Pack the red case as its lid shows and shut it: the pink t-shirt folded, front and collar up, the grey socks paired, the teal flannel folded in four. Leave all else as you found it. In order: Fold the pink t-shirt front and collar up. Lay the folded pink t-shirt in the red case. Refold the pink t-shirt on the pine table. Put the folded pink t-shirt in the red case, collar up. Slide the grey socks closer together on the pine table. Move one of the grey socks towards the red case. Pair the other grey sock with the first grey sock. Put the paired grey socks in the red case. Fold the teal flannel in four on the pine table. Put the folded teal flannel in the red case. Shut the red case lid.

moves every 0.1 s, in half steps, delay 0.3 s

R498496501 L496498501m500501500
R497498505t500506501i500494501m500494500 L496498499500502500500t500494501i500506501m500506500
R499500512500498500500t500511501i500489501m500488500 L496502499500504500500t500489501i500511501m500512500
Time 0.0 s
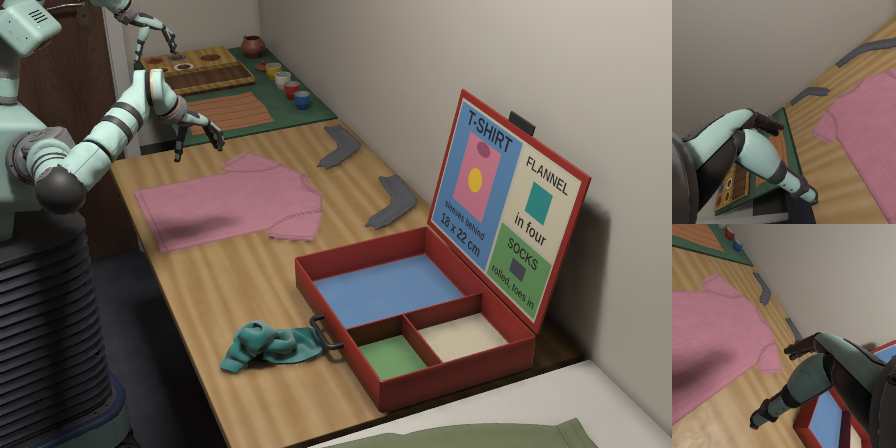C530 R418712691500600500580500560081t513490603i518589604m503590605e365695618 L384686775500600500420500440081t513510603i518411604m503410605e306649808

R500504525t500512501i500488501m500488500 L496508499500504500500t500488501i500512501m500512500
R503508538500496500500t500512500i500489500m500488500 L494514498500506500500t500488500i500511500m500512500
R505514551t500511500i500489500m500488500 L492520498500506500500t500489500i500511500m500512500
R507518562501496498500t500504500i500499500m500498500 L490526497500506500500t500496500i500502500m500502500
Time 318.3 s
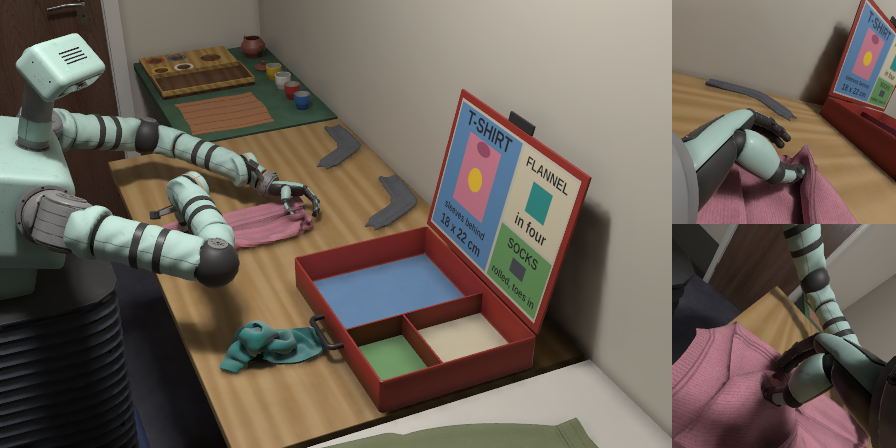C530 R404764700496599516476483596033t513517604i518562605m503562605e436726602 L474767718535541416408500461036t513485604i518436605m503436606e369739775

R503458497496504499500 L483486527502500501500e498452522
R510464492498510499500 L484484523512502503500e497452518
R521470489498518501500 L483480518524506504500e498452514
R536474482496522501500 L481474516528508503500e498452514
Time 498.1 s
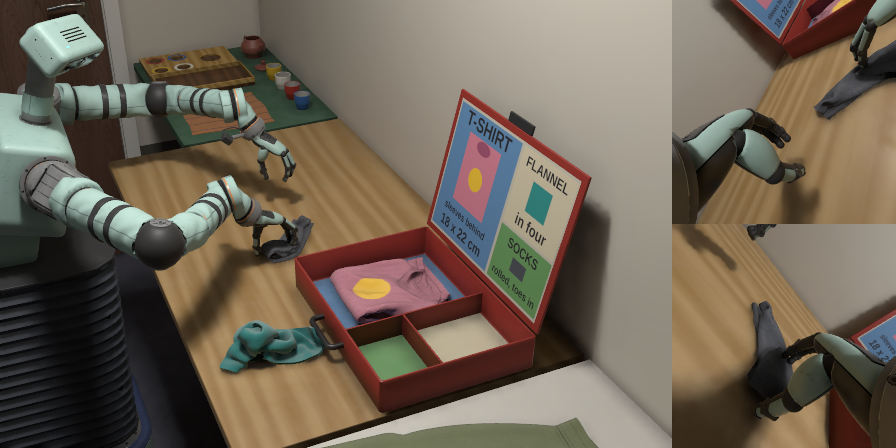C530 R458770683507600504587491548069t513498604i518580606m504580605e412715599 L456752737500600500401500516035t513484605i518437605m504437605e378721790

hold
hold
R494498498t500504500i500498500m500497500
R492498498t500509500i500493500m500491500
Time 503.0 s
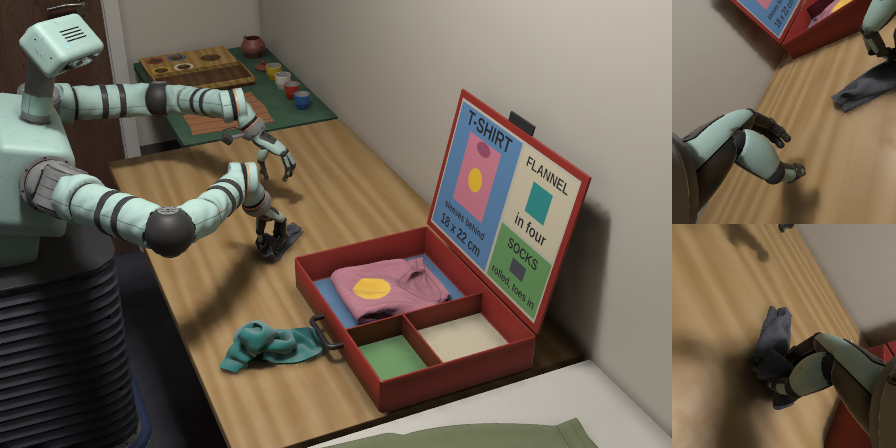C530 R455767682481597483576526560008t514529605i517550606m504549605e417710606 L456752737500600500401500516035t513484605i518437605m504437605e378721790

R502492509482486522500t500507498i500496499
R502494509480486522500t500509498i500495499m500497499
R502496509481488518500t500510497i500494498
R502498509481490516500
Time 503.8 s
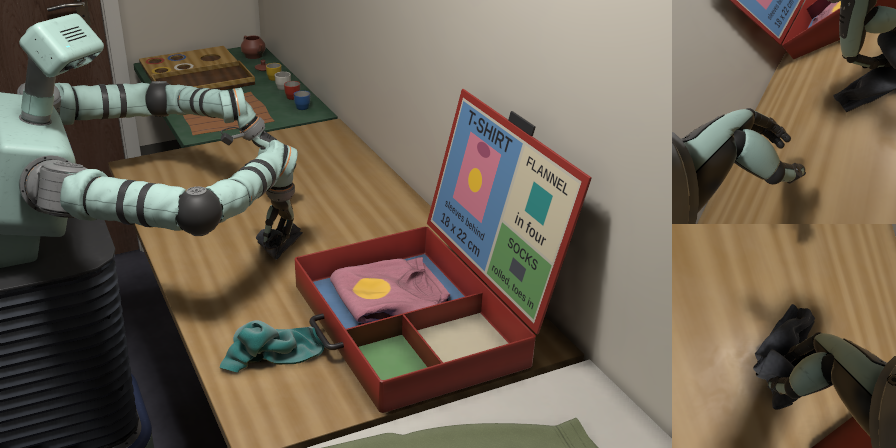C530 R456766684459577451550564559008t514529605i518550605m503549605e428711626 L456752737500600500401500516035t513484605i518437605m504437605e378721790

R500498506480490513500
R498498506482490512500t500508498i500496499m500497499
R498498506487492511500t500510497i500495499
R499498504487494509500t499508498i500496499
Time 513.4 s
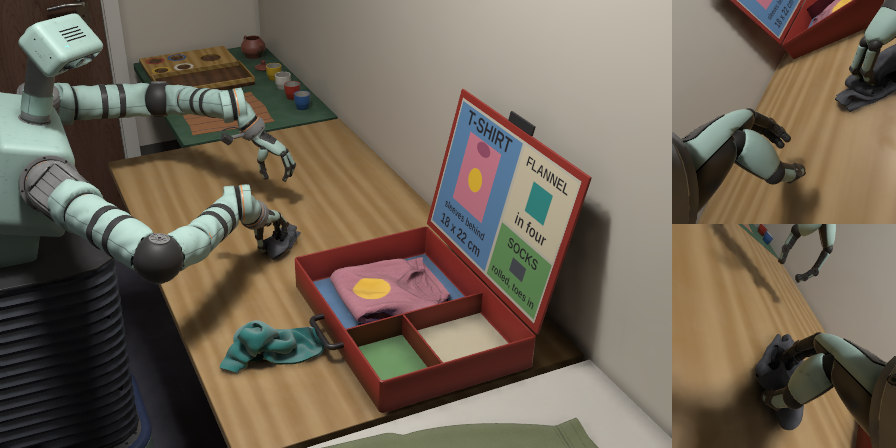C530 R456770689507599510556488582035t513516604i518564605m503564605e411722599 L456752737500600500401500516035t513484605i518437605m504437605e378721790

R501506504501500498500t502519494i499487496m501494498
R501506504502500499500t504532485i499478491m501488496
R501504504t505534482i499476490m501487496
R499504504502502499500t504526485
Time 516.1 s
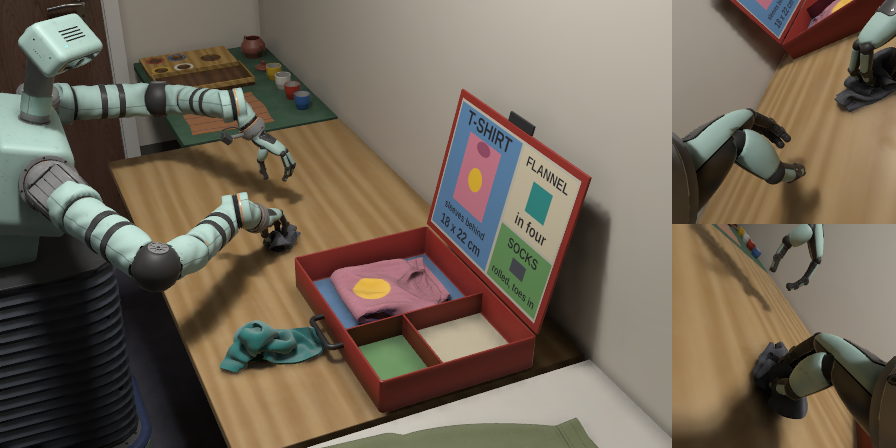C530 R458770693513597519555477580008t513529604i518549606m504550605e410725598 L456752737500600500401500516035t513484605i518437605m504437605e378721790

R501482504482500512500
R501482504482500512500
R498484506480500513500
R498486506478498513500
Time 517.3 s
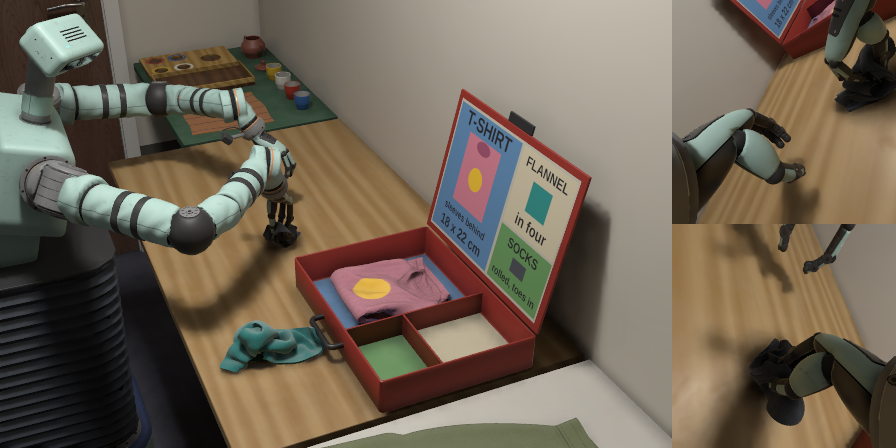C530 R459764694484595475552530580008t513529605i518549606m504550606e425717619 L456752737500600500401500516035t513484605i518437605m504437605e378721790

R502496509476498514500
R501498511476498514500
R503498511476498512500
R504498509476498514500
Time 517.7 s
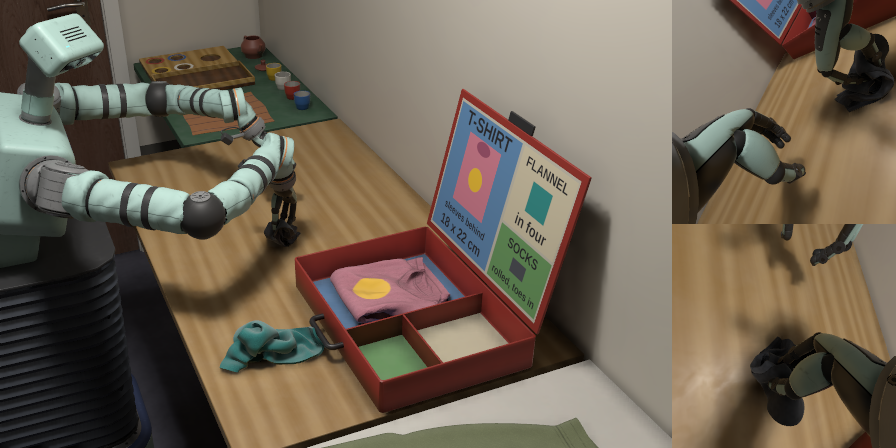C530 R460763695474587459546549574008t513529605i518549606m504550606e429714630 L456752737500600500401500516035t513484605i518437605m504437605e378721790

R502498509476498514500
R502498509476498512500
R502498509476498512500
R502500509479498511500
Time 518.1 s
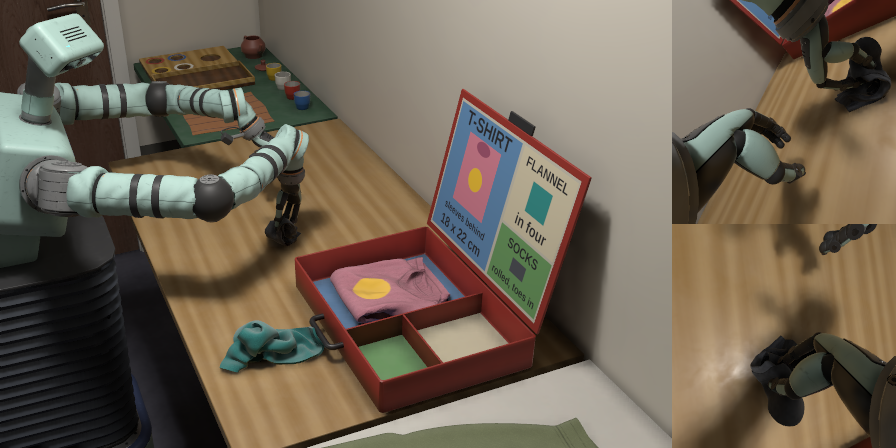C530 R461763697465574443538567564008t513529605i518549606m504550606e431712643 L456752737500600500401500516035t513484605i518437605m504437605e378721790

R500500506483498510500
R499498504485498509500
hold
hold
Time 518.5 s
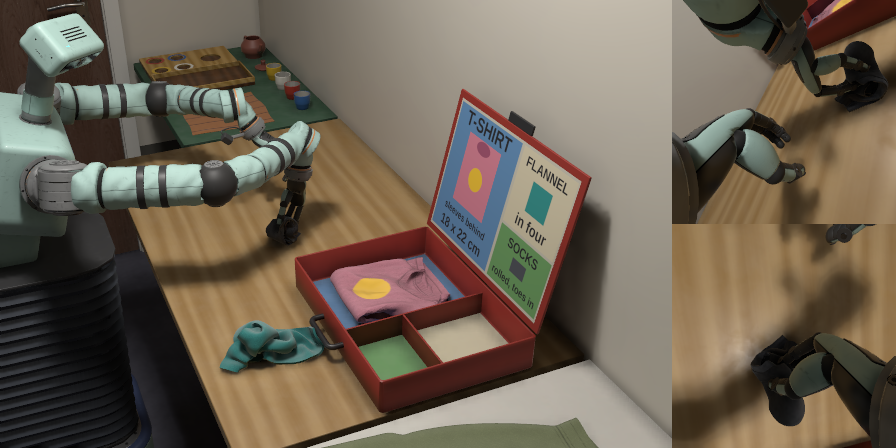C530 R462764698459561432531579552008t513529605i518549606m504550606e431712656 L456752737500600500401500516035t513484605i518437605m504437605e378721790

R496496499498500499500
hold
hold
R498494499501498498500 L498496501
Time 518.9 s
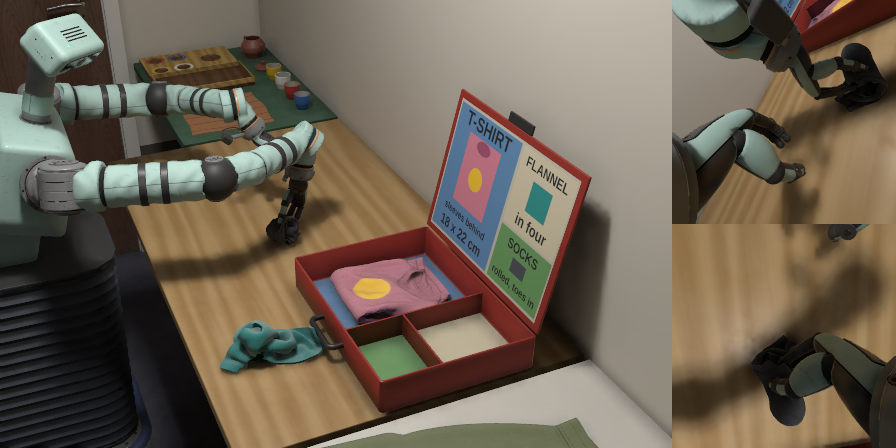C530 R462763698458557429529582549008t513529605i518549606m504550606e431712659 L456752737500600500401500516035t513484605i518437605m504437605e378721790

R496488499502496499500 L495494503
R496482499502496499500 L495490505
R496478499503494497500 L494490507
R496474501505494497500 L494488509
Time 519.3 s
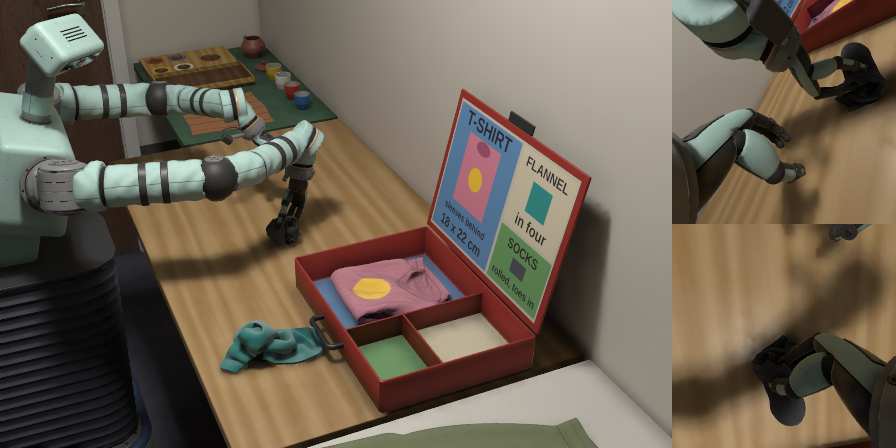C530 R462763698460558429528582550008t513529605i518549606m504550606e431711659 L456752738500600500401500516035t513484605i518437605m504437605e378721790

R496470501504494499500 L493486511
R496470501502494499500 L493486511
R496472501502494499500 L493486511
R496472501504490499500 L493484513
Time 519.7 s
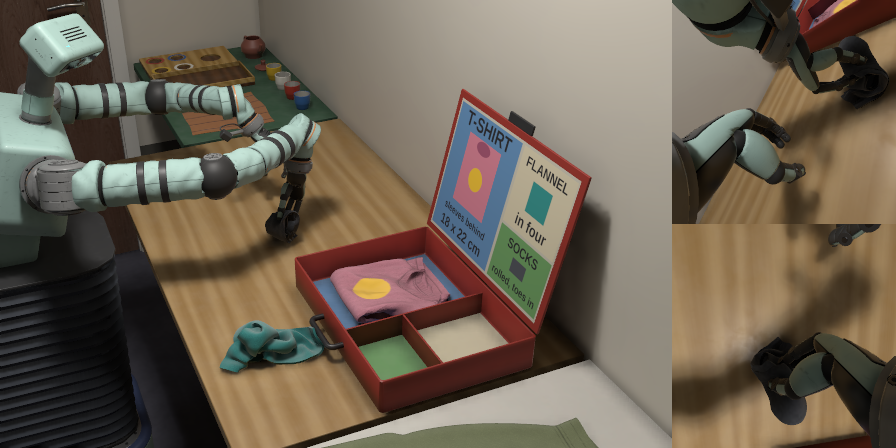C530 R462758698464560429527580554008t513529605i518549606m504550606e431708657 L455750739500600500401500516035t513484605i518437605m504437605e377720792

R498470501504486499500 L493484513
R499468504504484499500 L493486511
R500468506504482499500 L494486509
R500470506504484499500 L494486509
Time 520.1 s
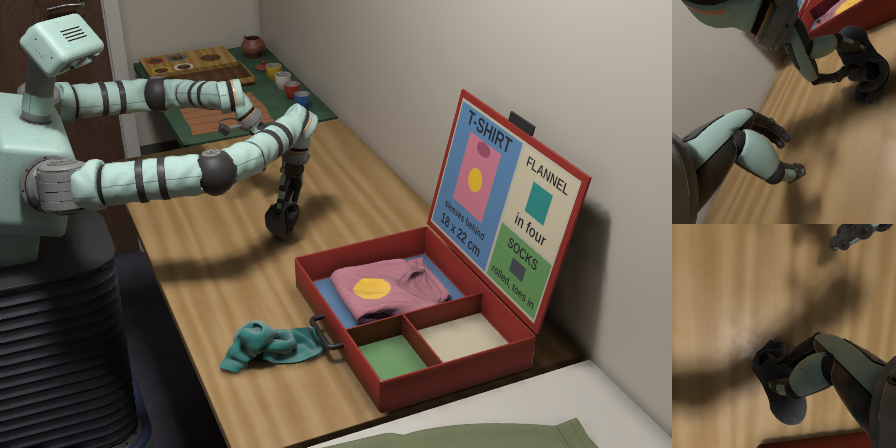C530 R462752699470563428524578558008t513529605i518549606m504550606e431705655 L454747742500600500401500516035t513484605i518437605m504437605e376719794

R498472506505486497500 L494488509
R499478504503486497500 L494492507
R499484502502490499500 L495494503
R498490501502494501500
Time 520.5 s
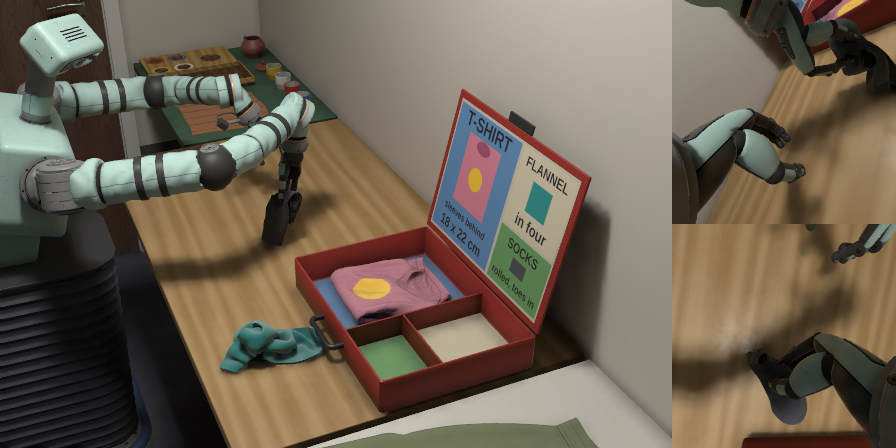C530 R463746700480566427517575563008t513529605i518549606m504550606e431703655 L453745744500600500401500516035t513484605i518437605m504437605e375718795

hold
hold
hold
hold
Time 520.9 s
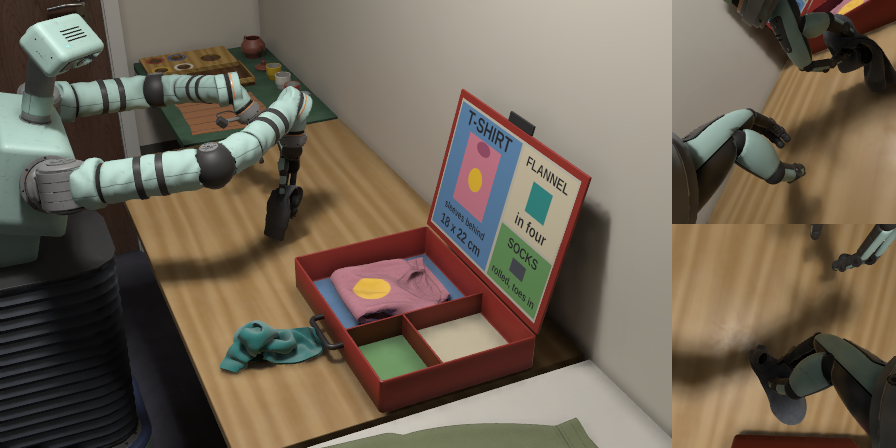C530 R463745701484567427514574565008t513529605i518549606m504550606e431702655 L453745744500600500401500516035t513484605i518437605m504437605e375718796

hold
hold
hold
hold
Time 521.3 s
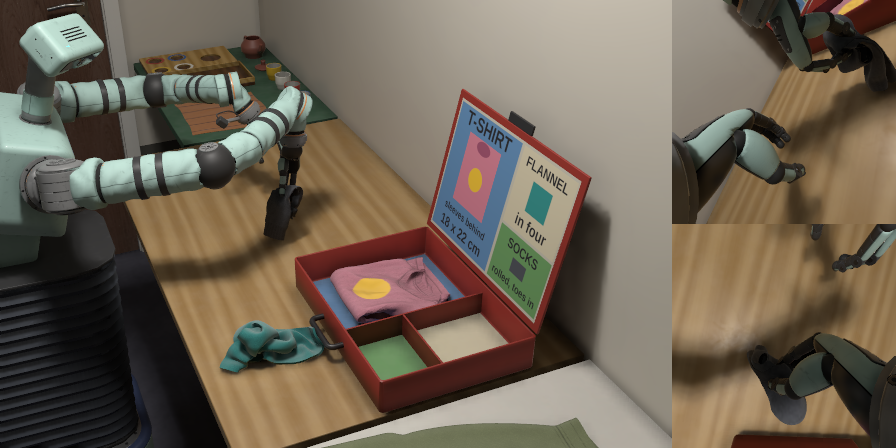C530 R463745701484567427514574565008t513529605i518549606m504550606e431702655 L453745744500600500401500516035t513484605i518437605m504437605e375718796

hold
hold
hold
hold
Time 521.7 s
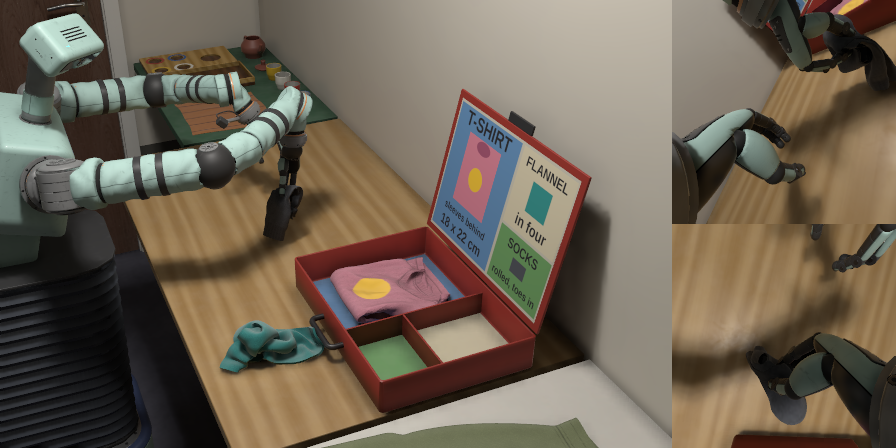C530 R463745701484567427514574565008t513529605i518549606m504550606e431702655 L453745744500600500401500516035t513484605i518437605m504437605e375718796

hold
R496494501502496501500 L497494503
R495490503502490499500 L496492507
R494484509502486499500 L493490511
R493478513504484501500 L492488516500502500500
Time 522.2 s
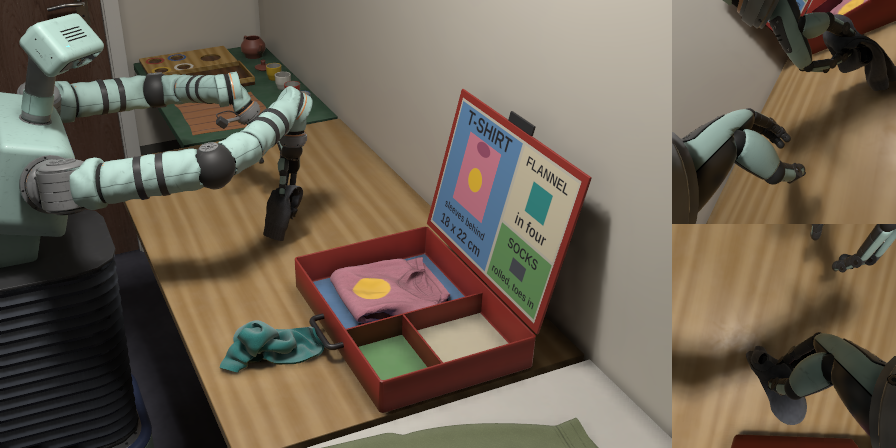C530 R463744701485567427513574566008t513529605i518549606m504550606e431702655 L453745745500600500401500516035t513484605i518437605m504437605e375718796

R494472517506482502500 L493484521
R493470521506480500500 L492482523500502500500
R493468521504480499500 L491482527500502500500
R493466521504480501500 L489482528500502500500
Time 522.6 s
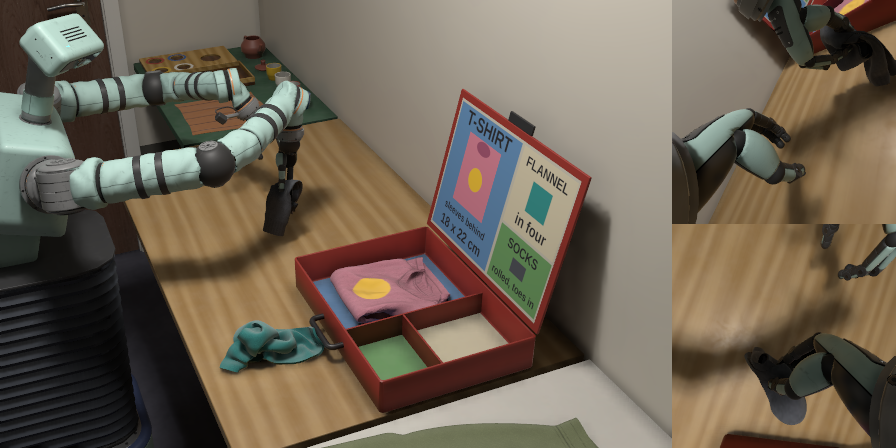C530 R463741703494569428505572569008t513529605i518549606m504550606e430701656 L452743748500600500402500517035t513484605i518437605m504437605e374717798

R492466523506478502500 L489480528500502500500
R490466522506478500500 L491480527500502500500
R493466521506480500500 L491482527
R493468519506480500500 L492482525500502500500
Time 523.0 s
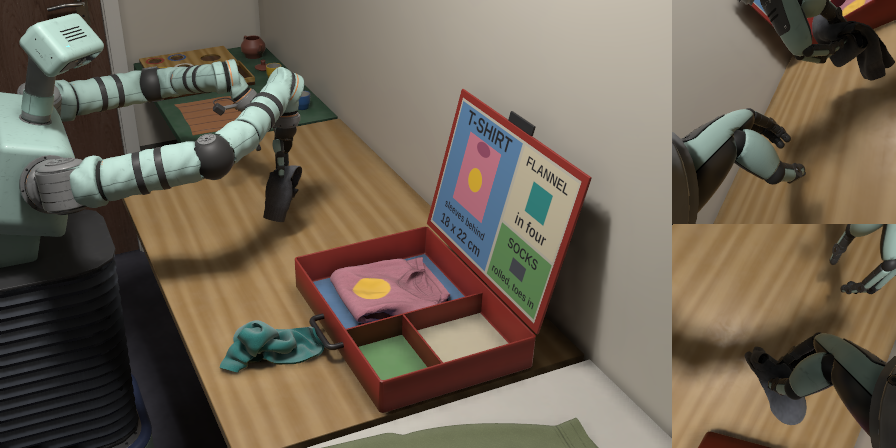C530 R462734709505572431493569572008t513529605i518549606m504550606e430698659 L450739754500600500402500519035t513484605i518437605m504437605e371715802

R492474516504482499500 L493484521
R493478513504484501500 L494486517500502500500
R496482509504486501500 L493490511
R497488505502488499500 L496492507
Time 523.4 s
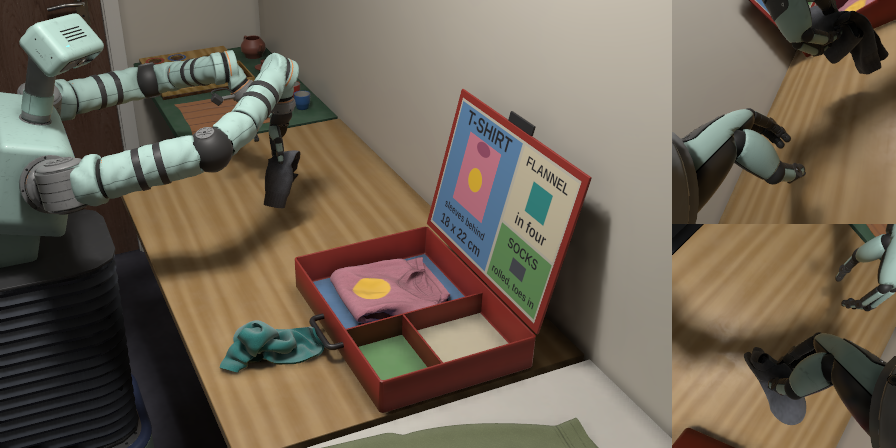C530 R461728713515575436482566573008t513529605i518549606m504550606e429696662 L449736760500600500402500520035t513484605i518437605m504437605e369714806

R496492501
R496496499502498501500
hold
R499496498500500500500
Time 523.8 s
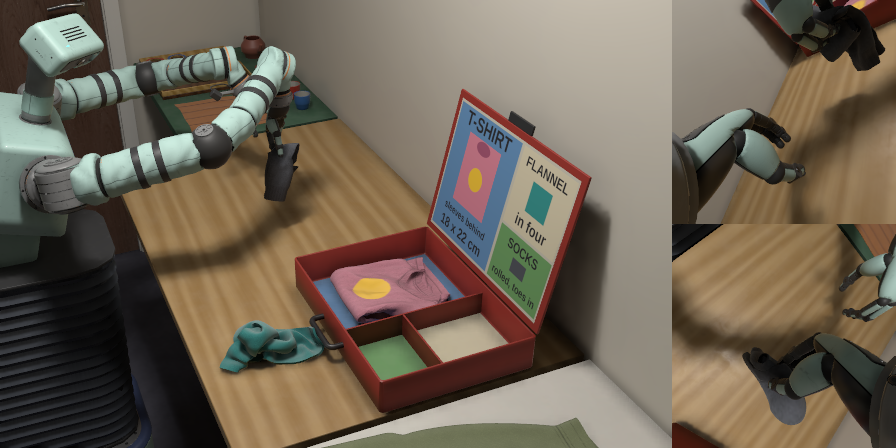C530 R461726715521576439476565572008t513529605i518549606m504550606e429696663 L449735762500600500402500521035t513484605i518437605m504437605e368714807

hold
L496496499
R496498499
hold
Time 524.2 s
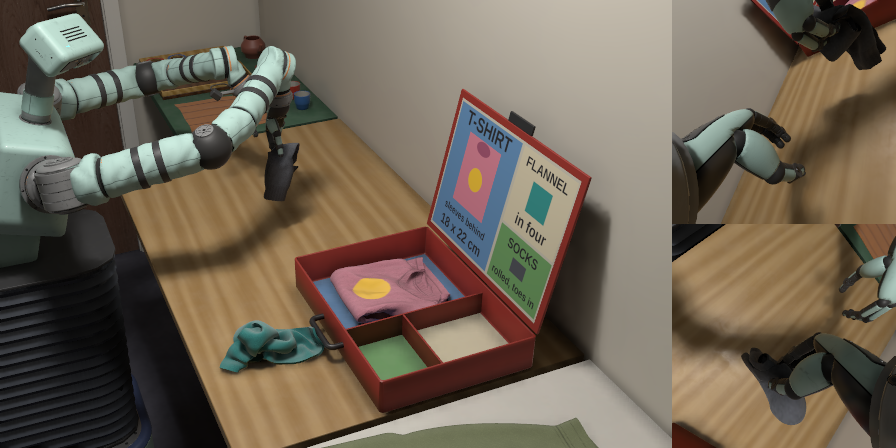C530 R461726715520577439476564573008t513529605i518549606m504550606e429696663 L449735761500600500402500521035t513484605i518437605m504437605e368714807

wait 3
B500496500
B500489500
B500482500
B500474500
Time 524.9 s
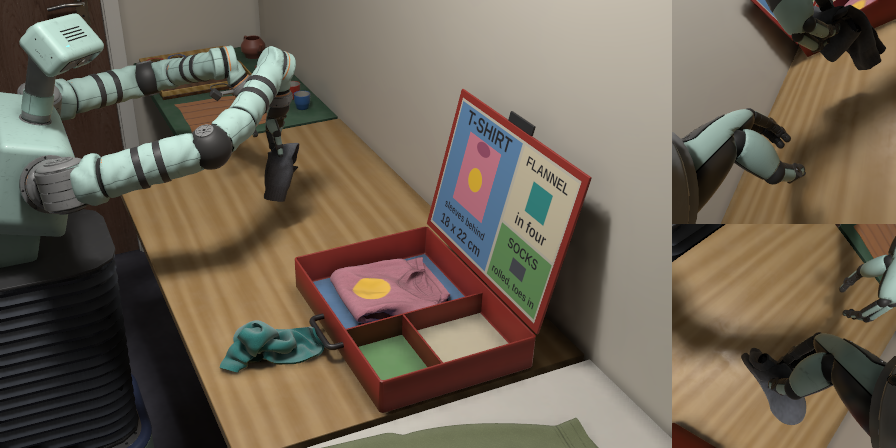C530 R461726715520576439476565572008t513529605i518549606m504550606e429696662 L449735761500600500402500521035t513484605i518437605m504437605e368714806

B499467500
B499460500
B500454499
B500449499
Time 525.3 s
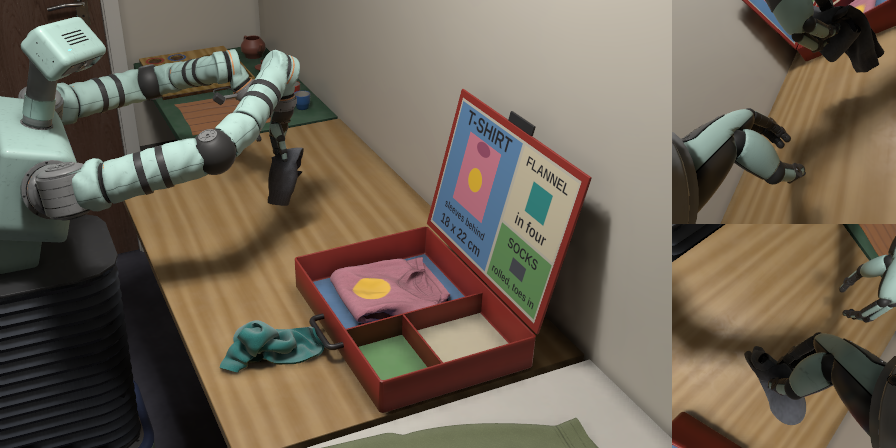C530 R465726705520576439476565572008t513529605i518549606m504550606e433696652 L453735751500600500402500521035t513484605i518437605m504437605e372714796

B499444500
B499439500
B499436499
B499433499
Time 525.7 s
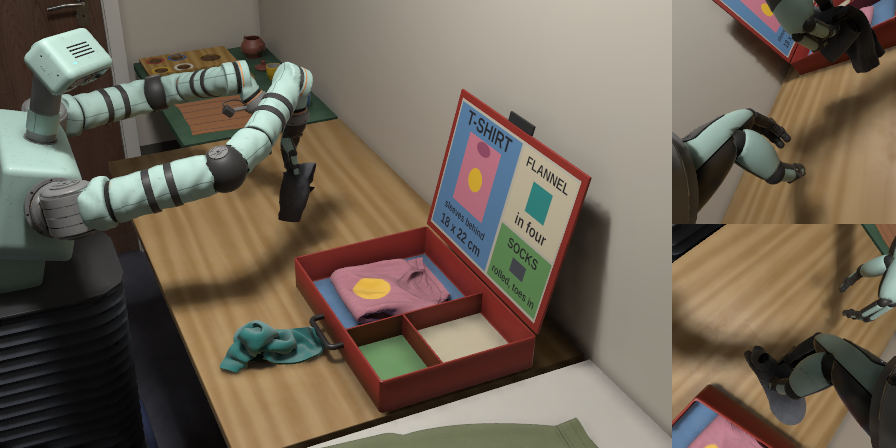C530 R474726684520576439476565572008t513529605i518549606m504550606e441696631 L461735730500600500402500521035t513484605i518437605m504437605e381714775

B499431500
B499430500
B499430499
B499431499
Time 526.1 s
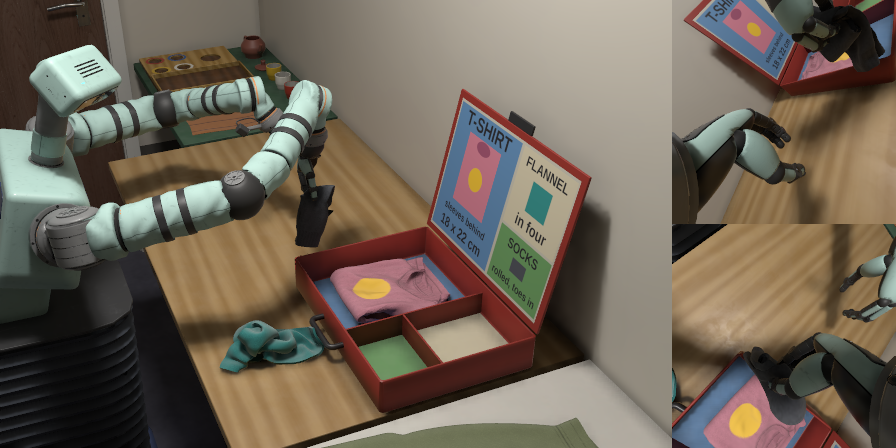C530 R485726656520576439476564573008t513529605i518549606m504550606e452696604 L472735702500600500402500521035t513484605i518437605m504437605e392714748

B499432500
B499435500
B500438499
B500442499
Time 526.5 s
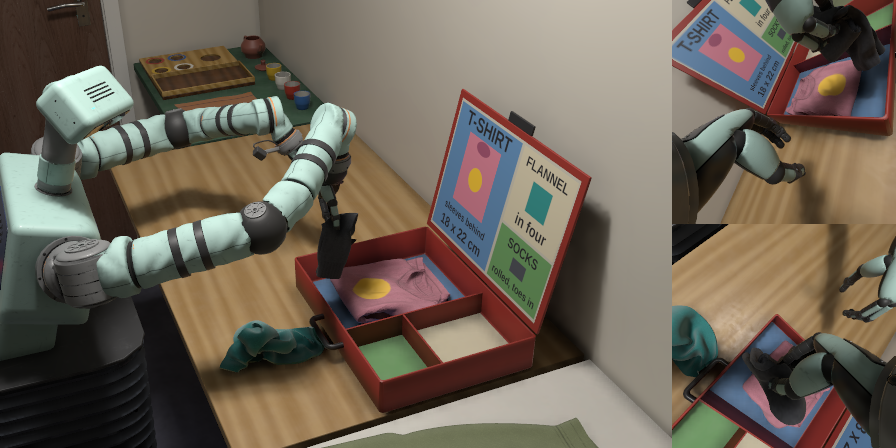C530 R496726627520577439476564573008t513529605i518549606m504550606e464696575 L484735673500600500402500521035t513484605i518437605m504437605e403714719

B499447500
B499452500
B500458500
B500464500
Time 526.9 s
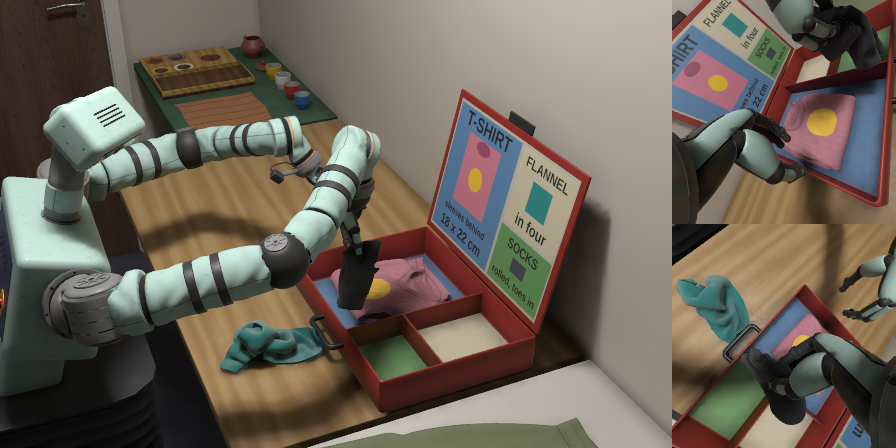C530 R507726602520577439476564573008t513529605i518549606m504550606e473696551 L494735649500600500402500521035t513484605i518437605m504437605e413714695

B499471499
B499479500
B500487500
B500494500
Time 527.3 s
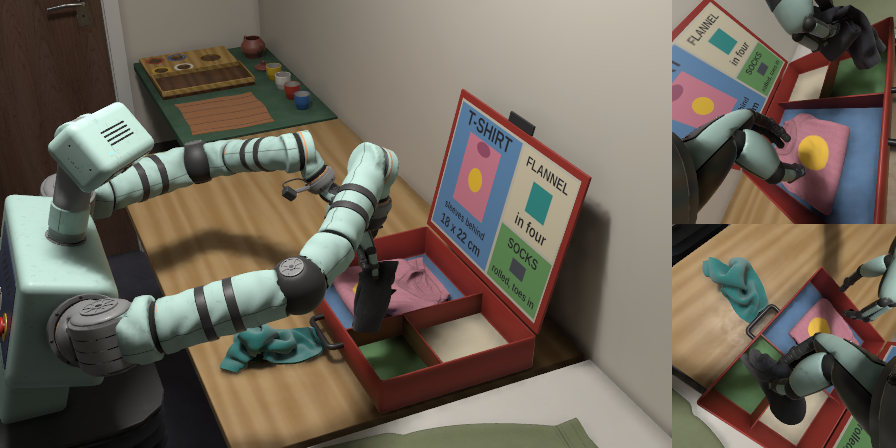C530 R513726587520577439476564573008t513529605i518549606m504550606e479696535 L500735633500600500402500522035t513484605i518437605m504437605e419714679

hold
hold
hold
L499496498
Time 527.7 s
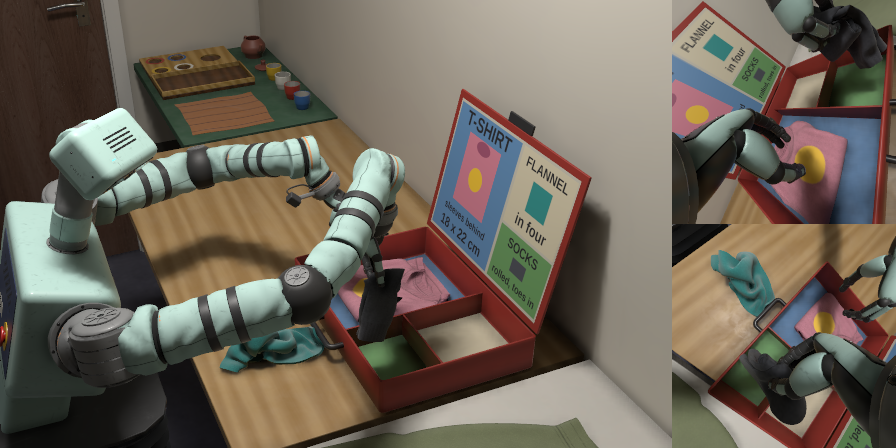C530 R514726584520577439476564573008t513529605i518549606m504550606e481696532 L501735630500600500402500521035t513484605i518437605m504437605e421714676

hold
hold
hold
hold
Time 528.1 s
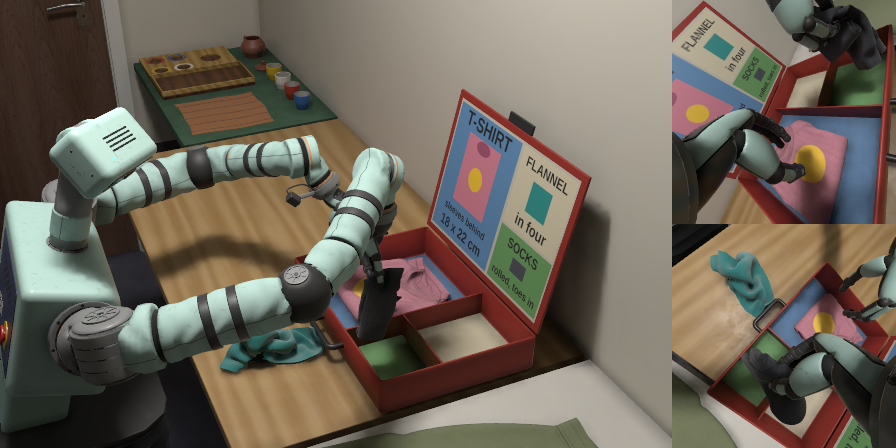C530 R514726584520577439476564573008t513529605i518549606m504550606e481696532 L501735630500600500402500521035t513484605i518437605m504437605e421714676

hold
hold
hold
hold
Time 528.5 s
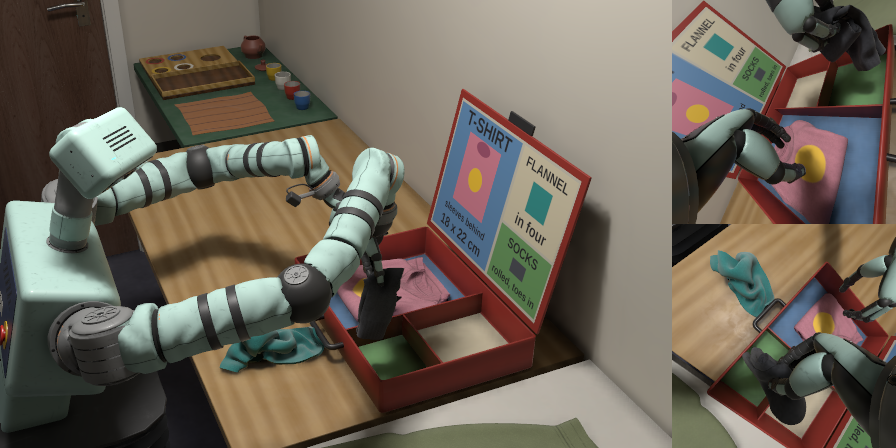C530 R513726584520577439476564573008t513529605i518549606m504550606e481696532 L501735631500600500402500521035t513484605i518437605m504437605e421714676

hold
hold
hold
R498502499
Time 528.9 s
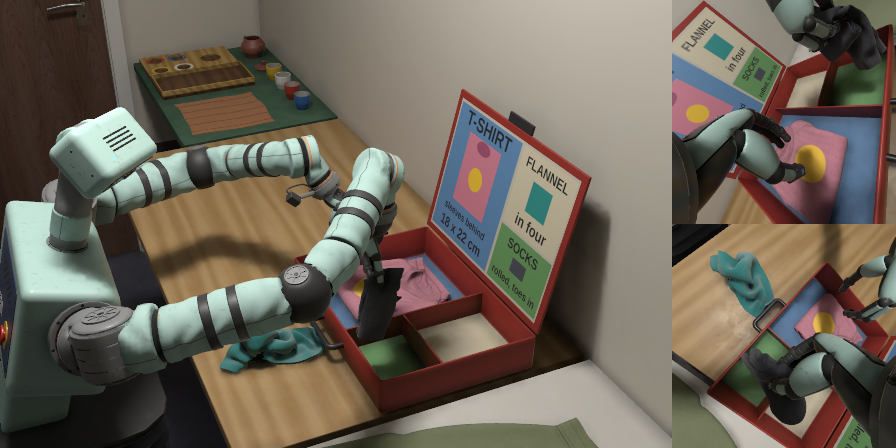C530 R513726584520577439476564573008t513529605i518549606m504550606e481696532 L501735631500600500402500521035t513484605i518437605m504437605e421714676

R499508502
R503516503
R505524505
R506532508
R508534508
R508538508
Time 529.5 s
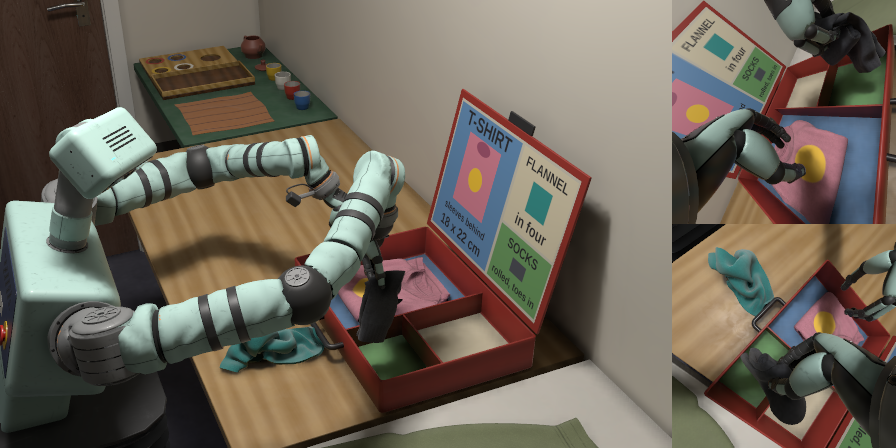C530 R514729585520576439476564573008t513529605i518549606m504550606e481699533 L501735631500600500402500521035t513484605i518437605m504437605e421714676

R506538508
R506536508
R504532507501498498500
R503528503
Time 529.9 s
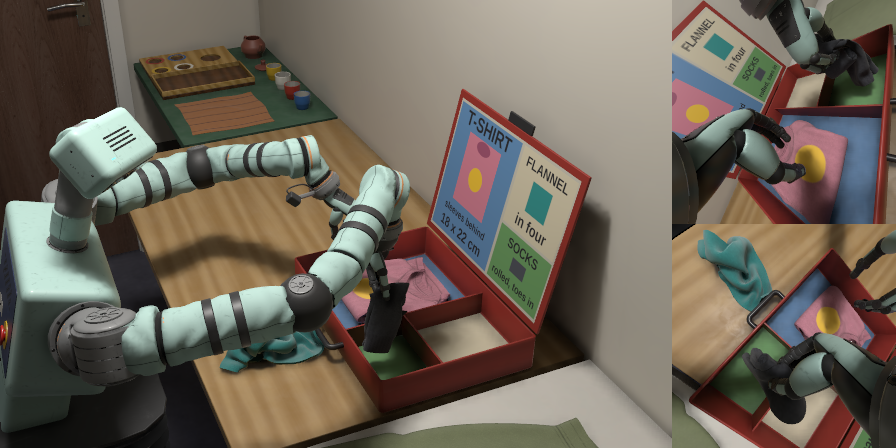C530 R517738587520576439476564573008t513529605i518549606m504550606e481704536 L501735630500600500402500521035t513484605i518437605m504437605e421714676

R499520502
R499514496
R500508492
R501506488
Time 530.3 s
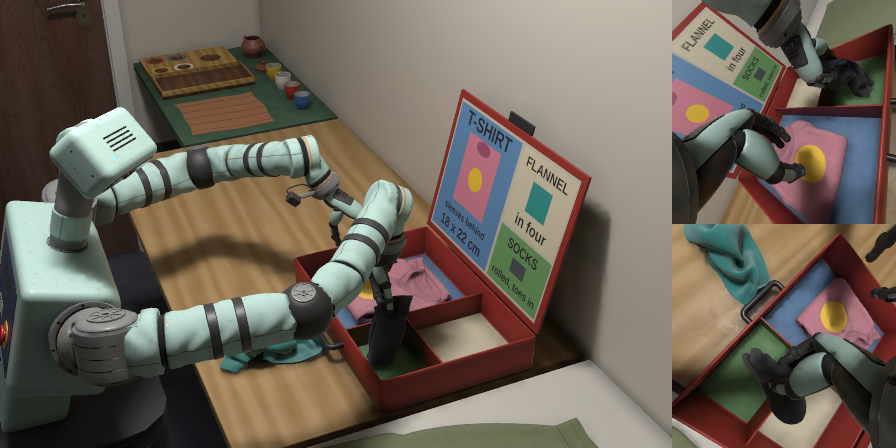C530 R518745588521576439476565572008t513529605i518549606m504550606e481709537 L501735631500600500402500521035t513484605i518437605m504437605e421714676

R502506484
R503508480
R504508478
R504508476
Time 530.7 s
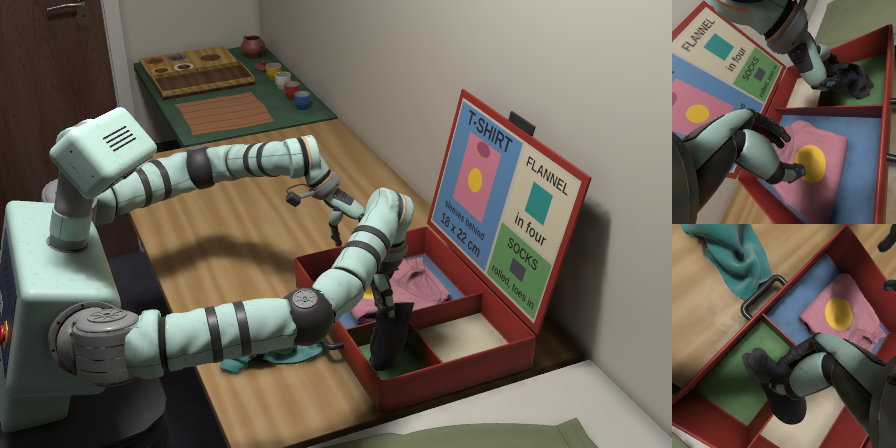C530 R519748587521576439476565572008t513529605i518549606m504550606e481711535 L501735631500600500402500521035t513484605i518437605m504437605e421714676

R505510472
R507510473
R506510477
R504512478
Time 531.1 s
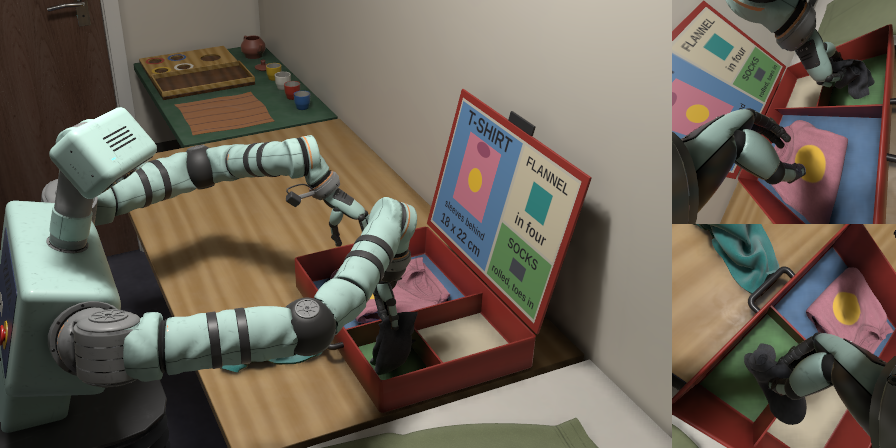C530 R521751582521576439476565572008t513529605i518549606m504550606e482713530 L501735631500600500402500521035t513484605i518437605m504437605e421714676

R504512478498500499500
R504514478
R503514480498500499500
R503512482496500499500
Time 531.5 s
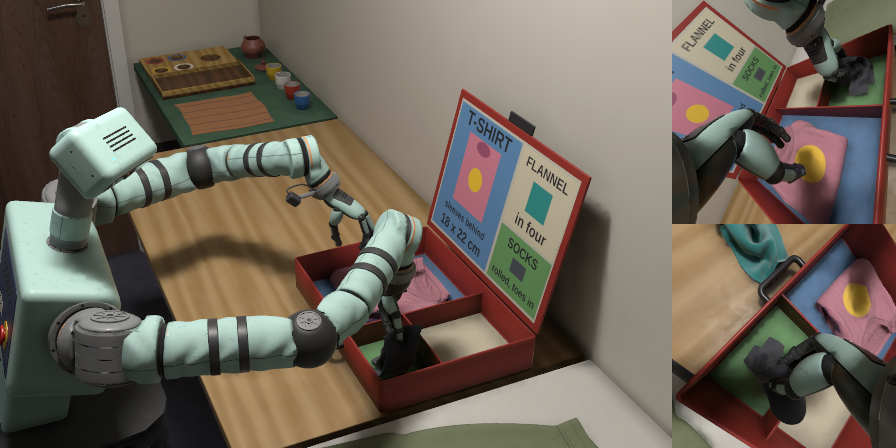C530 R522754577521576439476565572008t513529605i518549606m504550606e483715526 L501735630500600500402500521035t513484605i518437605m504437605e421714676

R502510486
R501508490498500499500
R500504492
hold
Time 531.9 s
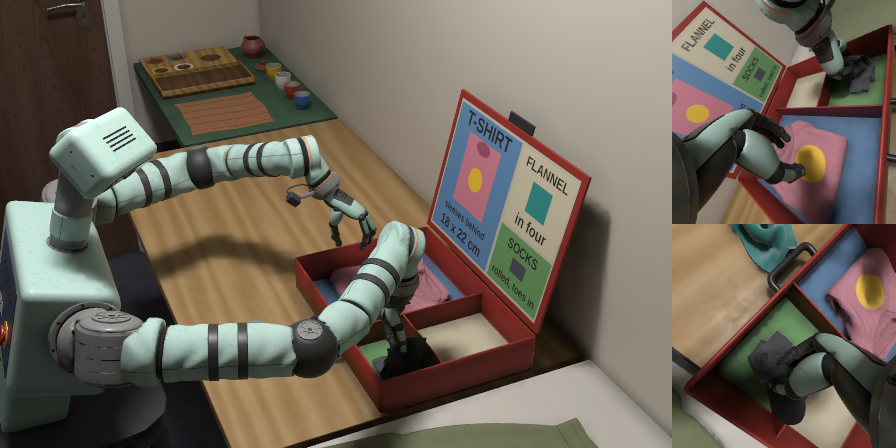C530 R524758572521575437476566571008t513529605i518549606m504550606e483717524 L501735630500600500402500521035t513484605i518437605m504437605e421714676

hold
hold
hold
R496498501496498499500
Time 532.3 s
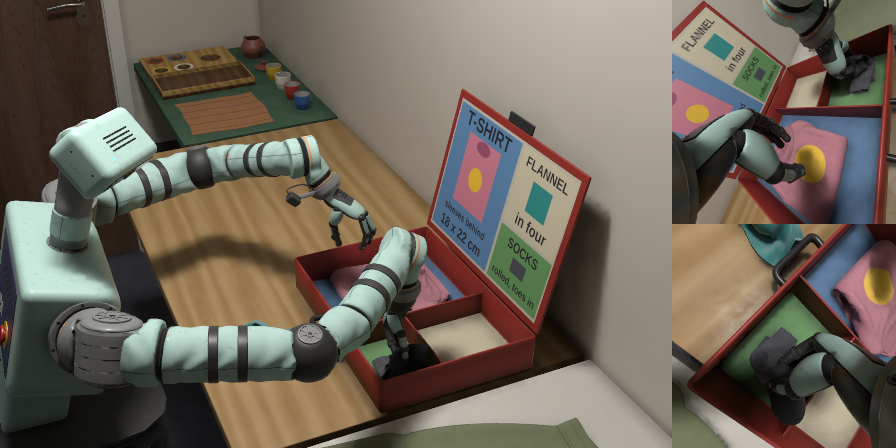C530 R524759571521574437476567570008t513529605i518549606m504550606e483717523 L501735630500600500402500521035t513484605i518437605m504437605e421714676

R493500502495496497500
R490500506493494496500
R488502507491494496500
R488502507491494496500
R488502507490494497500
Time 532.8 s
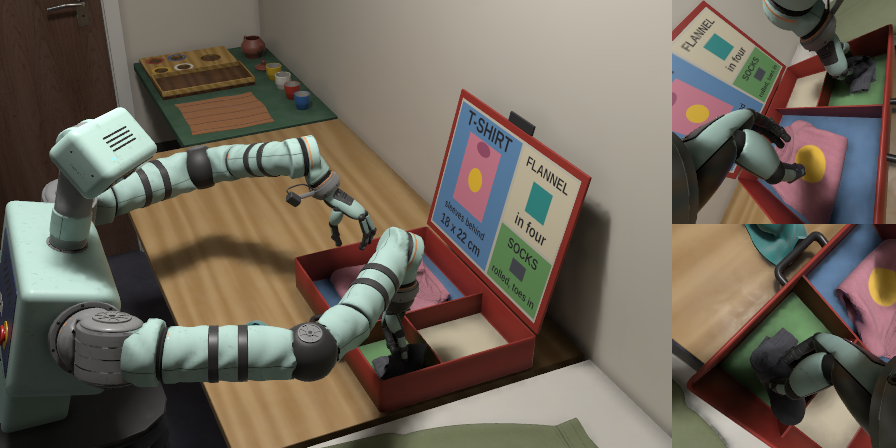C530 R524760572524571434475570567008t513529605i518549606m504550606e483717524 L501735630500600500402500521035t513484605i518437605m504437605e421714676

R487502509490494497500
R487504511489492495500
R485504511489492493500
R485504509491494496500
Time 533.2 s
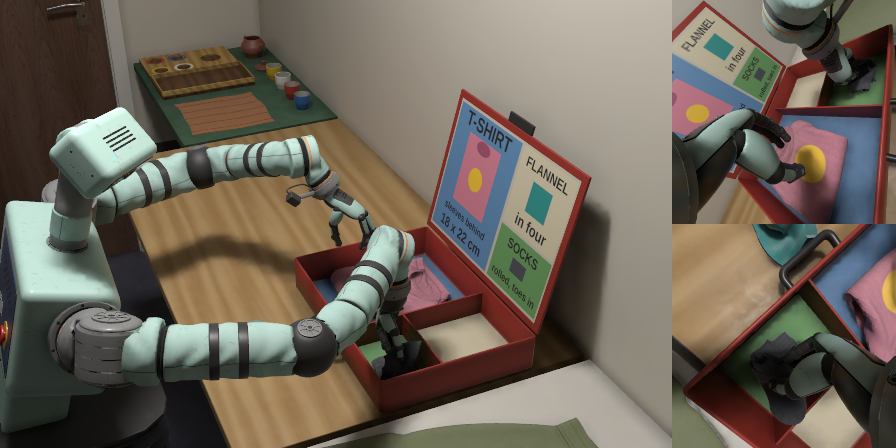C530 R522761574529566431474575561008t513529605i518549606m504550606e482718527 L501735630500600500402500521035t513484605i518437605m504437605e421714676

R488502507491494496500
R490500506493496496500
R495498503496498499500
hold
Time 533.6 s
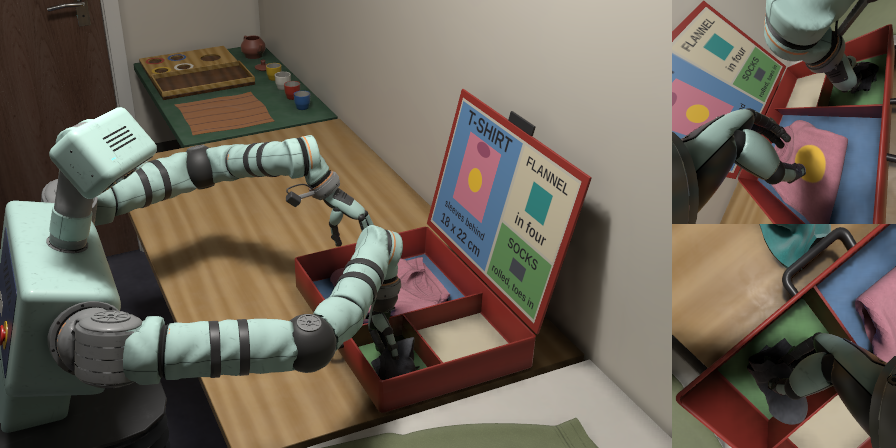C530 R519762576536559427474581553008t513529605i518549606m504550606e482718530 L501735630500600500402500521035t513484605i518437605m504437605e421714676

hold
hold
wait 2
R497498497
hold
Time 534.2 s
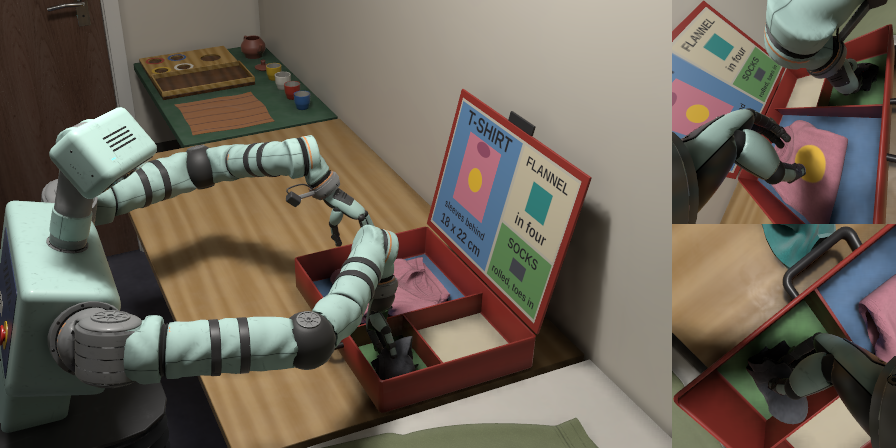C530 R519762576537557427474582551008t513529605i518549606m504550606e482718532 L501735630500600500402500521035t513484605i518437605m504437605e421714676

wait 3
R499494498t500501500i500500499
Rt500496500i500505500m500504500
R499492498t500491500i500510500m500509500
R499492496t500490500i500510500m500510500
R499492496
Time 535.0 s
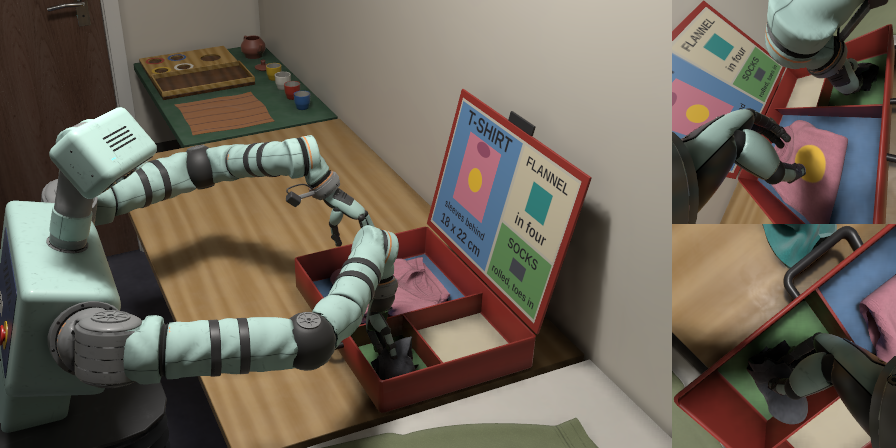C530 R519762576537557427474582551009t513529605i518549605m504550606e482718531 L501735631500600500402500521035t513484605i518437605m504437605e421714676

R499492496
R497492495
R497492497
R498494501502500501500
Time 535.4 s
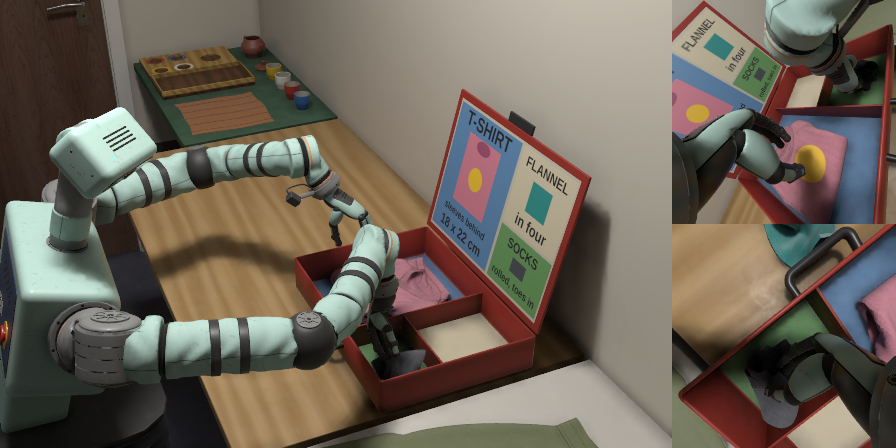C530 R520761575537557427474582551028t513519605i518560605m504560606e482717531 L501735630500600500402500521035t513484605i518437605m504437605e421714676

R495496505504502501500
R491496510506502502500
R490494514506500502500
R490494516503500503500
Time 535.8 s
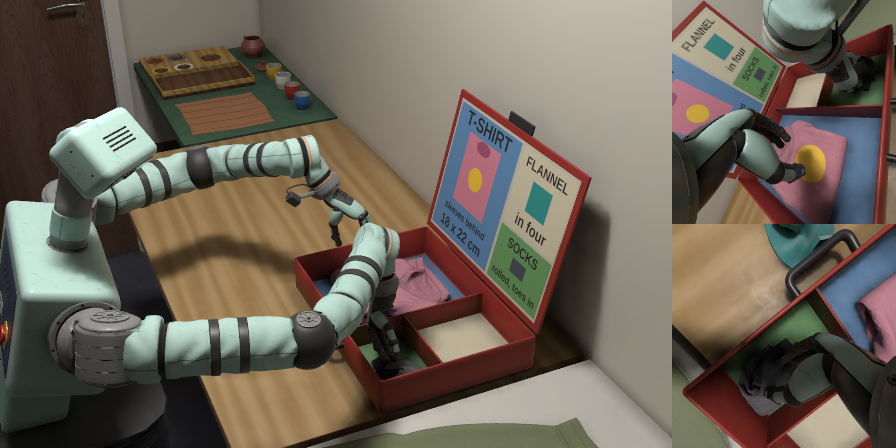C530 R520761576536558427474581552030t513518605i518560605m504561606e482717530 L501735630500600500402500521035t513484605i518437605m504437605e421714676

R488494515505502503500
R488496513506502502500
R491494512506500502500
R494490509509500504500
